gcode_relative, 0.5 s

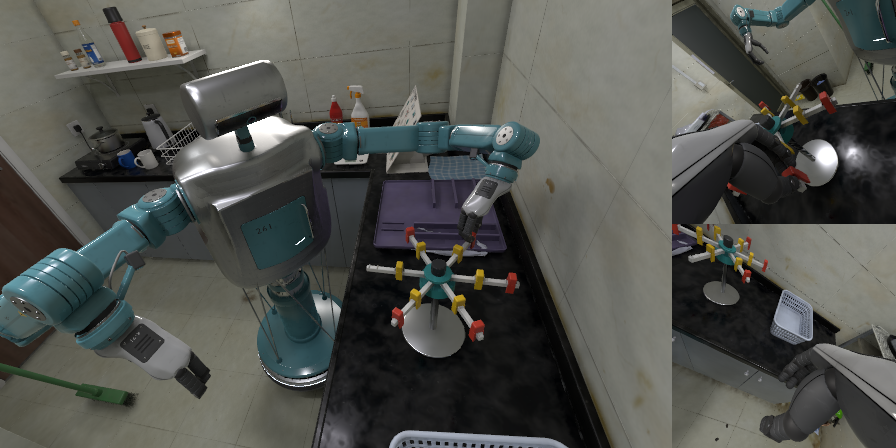R 489 -309 312, -24 -9 -97, 84 47 -26, 52, tips 15 14 124, 21 80 125, 4 80 125. L 532 337 242, 1 -4 -100, -18 98 -4, 9, tips 14 -34 124, 24 -58 125, 7 -58 124. Base. Camera 857 -183 766, -69 36 -62, 55 82 -14

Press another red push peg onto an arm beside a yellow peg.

T1 G91 G1 X0.0 Y0.0 Z0.0 A0.0 B0.0 C0.0 S51.9
T2 G91 G1 X-0.2 Y0.6 Z8.8 A0.0 B0.0 C0.0 S15.3
T2 M100 (thumb) -1.5 14.2 3.7
T2 M100 (index) 1.2 -8.5 2.0
T2 M100 (middle) 0.8 -8.9 2.6
